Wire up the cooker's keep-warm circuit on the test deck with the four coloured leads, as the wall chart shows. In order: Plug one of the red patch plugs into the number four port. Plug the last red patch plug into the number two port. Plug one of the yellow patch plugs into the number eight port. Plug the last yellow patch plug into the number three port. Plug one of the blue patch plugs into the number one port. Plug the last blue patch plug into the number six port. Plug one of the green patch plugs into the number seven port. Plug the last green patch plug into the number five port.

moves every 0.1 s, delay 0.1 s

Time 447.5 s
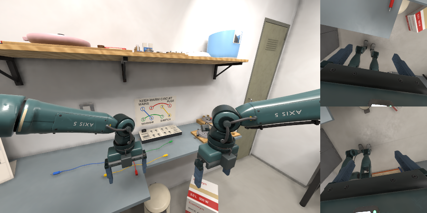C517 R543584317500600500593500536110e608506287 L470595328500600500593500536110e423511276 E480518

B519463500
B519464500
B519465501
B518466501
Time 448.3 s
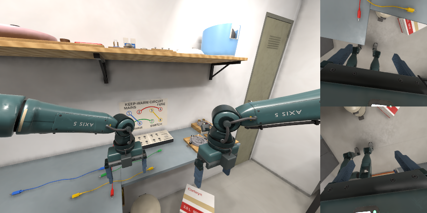C517 R543584317500600499593500536110e608506287 L470595328500600500593500536110e423511276 E480518

B512477501
B511480501
B510482500
B508484500
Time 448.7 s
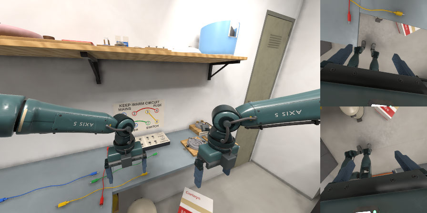C517 R543584317500600499593500536110e608506287 L470595328500600500593500536110e423511276 E480518

B507487500
B505491500
B503494500
hold
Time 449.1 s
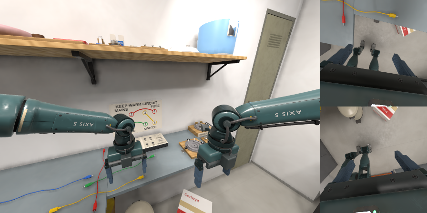C517 R543585317500600499593500536110e608506287 L470595328500600500593500536110e423511275 E480518

B502498500
B506494500
B513488501
B519482501
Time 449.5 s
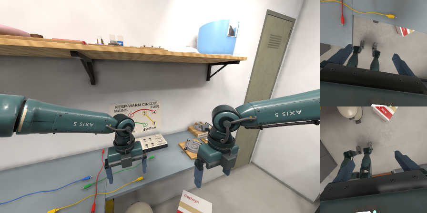C517 R543584318500600500593500536110e608506288 L470595328500600500593500536110e424511276 E480518

B524477501
B529473501
B532469501
B535467501
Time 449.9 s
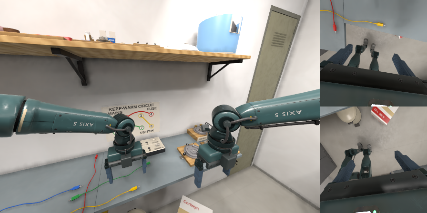C517 R543584318500600500593500536110e608506287 L470595328500600500593500536110e424511276 E480518

B536466501
B536466501
B535467501
B532469501
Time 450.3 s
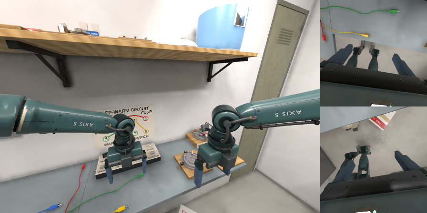C517 R543584317500600500593500536110e608506287 L470595328500600500593500536110e423511276 E480518

B529472501
B525477500
B520482500
B513487500
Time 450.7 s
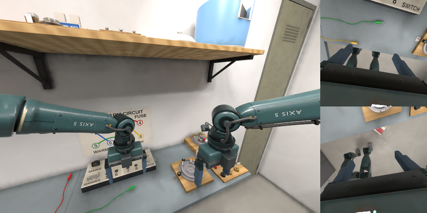C517 R543585317500600499593500536110e608506287 L470595328500600500593500536110e423511275 E480518

B507493501
hold
hold
hold
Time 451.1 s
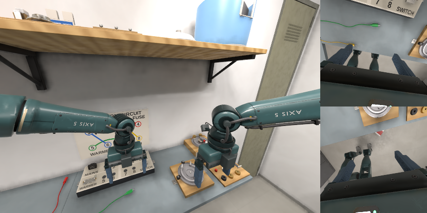C517 R543584317500600499593500536110e608506287 L470595328500600500593500536110e423511276 E480518

hold
hold
E507505
E529522
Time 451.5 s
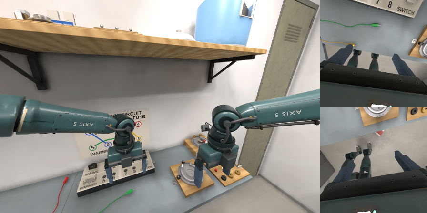C518 R544584317500600500593500536110e608506286 L471595328500600500594500535110e424511276 E480518

E562547
E593571
E611585
E610584
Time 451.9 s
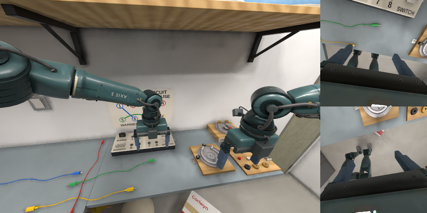C532 R571579299500600499600500503110e621500249 L506589333500600500600500502110e444506300 E500533

E590569
E556543
hold
hold
